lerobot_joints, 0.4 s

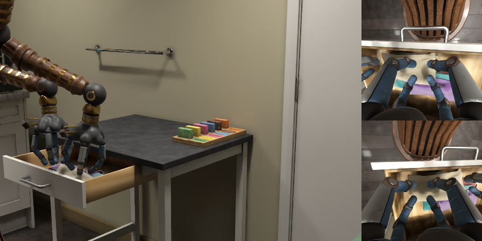R joints -82 53 144 108 -30 -78 -105, 322 -148 803, -10 20 -97, 72 69 7, 46, tips 0 -33 178, 33 0 179, 0 33 179, -33 0 179. L joints 65 36 -137 105 34 -68 26, 317 18 801, -10 -21 -97, -72 69 -8, 46, tips 0 33 179, 33 0 179, 0 -33 179, -32 0 179. Torso joints 604. Base. Camera -722 -1537 1327, 74 64 -20, 65 -76 0
{"right_j1.pos": -82.3, "right_j2.pos": 53.4, "right_j3.pos": 144.2, "right_j4.pos": 108.5, "right_j5.pos": -30.4, "right_j6.pos": -77.8, "right_j7.pos": -104.6, "right_grip.pos": 24, "right_thumb_x.pos": 0.0, "right_thumb_y.pos": -33.0, "right_thumb_z.pos": 178.4, "right_index_x.pos": 32.7, "right_index_y.pos": -0.2, "right_index_z.pos": 178.6, "right_middle_x.pos": 0.0, "right_middle_y.pos": 32.7, "right_middle_z.pos": 178.9, "right_ring_x.pos": -32.9, "right_ring_y.pos": 0.1, "right_ring_z.pos": 178.7, "left_j1.pos": 65.0, "left_j2.pos": 36.4, "left_j3.pos": -137.1, "left_j4.pos": 104.7, "left_j5.pos": 34.1, "left_j6.pos": -67.8, "left_j7.pos": 25.6, "left_grip.pos": 24, "left_thumb_x.pos": 0.0, "left_thumb_y.pos": 32.9, "left_thumb_z.pos": 178.9, "left_index_x.pos": 32.7, "left_index_y.pos": 0.1, "left_index_z.pos": 179.2, "left_middle_x.pos": 0.0, "left_middle_y.pos": -32.8, "left_middle_z.pos": 179.1, "left_ring_x.pos": -32.5, "left_ring_y.pos": 0.2, "left_ring_z.pos": 178.9, "t1.pos": 603.5, "forward.pos": 0.0, "left.pos": 0.0, "turn_left.pos": 0.0}

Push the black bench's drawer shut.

{"right_j1.pos": -83.8, "right_j2.pos": 55.7, "right_j3.pos": 144.1, "right_j4.pos": 115.7, "right_j5.pos": -28.7, "right_j6.pos": -81.2, "right_j7.pos": -107.2, "right_grip.pos": 24, "right_thumb_x.pos": 0.0, "right_thumb_y.pos": -32.4, "right_thumb_z.pos": 178.5, "right_index_x.pos": 33.3, "right_index_y.pos": -0.2, "right_index_z.pos": 178.7, "right_middle_x.pos": 0.0, "right_middle_y.pos": 32.8, "right_middle_z.pos": 178.8, "right_ring_x.pos": -32.3, "right_ring_y.pos": 0.2, "right_ring_z.pos": 178.9, "left_j1.pos": 67.7, "left_j2.pos": 39.4, "left_j3.pos": -138.9, "left_j4.pos": 111.8, "left_j5.pos": 32.3, "left_j6.pos": -70.5, "left_j7.pos": 28.0, "left_grip.pos": 24, "left_thumb_x.pos": 0.0, "left_thumb_y.pos": 33.1, "left_thumb_z.pos": 178.9, "left_index_x.pos": 32.9, "left_index_y.pos": 0.0, "left_index_z.pos": 179.2, "left_middle_x.pos": 0.0, "left_middle_y.pos": -33.0, "left_middle_z.pos": 179.0, "left_ring_x.pos": -32.1, "left_ring_y.pos": 0.1, "left_ring_z.pos": 179.2, "t1.pos": 602.8, "forward.pos": -0.1, "left.pos": 0.0, "turn_left.pos": 0.0}
